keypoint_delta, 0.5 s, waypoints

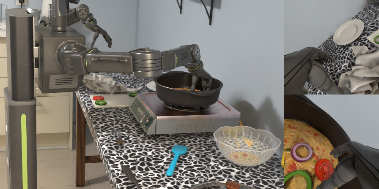R 266 523 1812, 0 100 0, 75 0 66, 75, tips 13 -5 105, 20 83 106, 5 84 105, -9 34 55, -18 33 48. L -194 457 2361, 0 100 0, -93 0 -37, 81, tips 13 10 103, 18 -89 104, 3 -90 105, -11 -90 102, -24 -88 86. Base. Camera 682, 1 29 96, 100 -5 0

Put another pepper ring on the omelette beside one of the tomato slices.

R474407539505499487493499512t500500500i500500500m500500500r500500501l500499501 L500500500500500500500500500 B500500500
